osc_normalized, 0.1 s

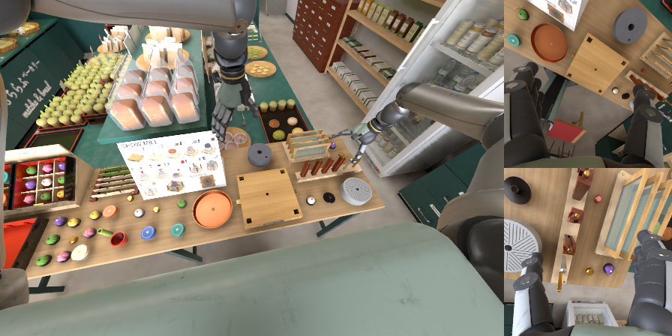R 550 -546 192, 16 28 -95, 91 33 25, 126, tips 0 -75 145, 23 74 147, 0 74 147, -23 74 147. L 547 -51 430, 0 0 -100, 45 -89 0, 126, tips 0 76 145, 23 -74 147, 0 -74 147, -23 -74 147. Base. Camera 126 -17 805, 54 -10 -84, -19 -98 0

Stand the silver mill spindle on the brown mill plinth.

[-0.005, -0.052, 0.030, -0.058, 0.043, -0.038, -1.00, 0.000, 0.000, 0.000, 0.000, 0.000, 0.000, 0.000, 0.000, 0.000, 0.000, 0.000, 0.000, 0.000, 0.000, 0.000, 0.000, 0.000, 0.000, -1.00, 0.000, 0.000, 0.000, 0.000, 0.000, 0.000, 0.000, 0.000, 0.000, 0.000, 0.000, 0.000, 0.000, 0.000, 0.000]
